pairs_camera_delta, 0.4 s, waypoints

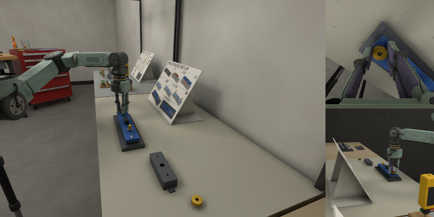R -210 0 909, -3 93 37, 88 20 -43, 28. Camera 1206, 2 -93 -37

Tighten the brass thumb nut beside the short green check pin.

position x=+0 y=+0 z=-1 rotation rx=-1.3 ry=+51.2 rz=+20.5 grip=-28
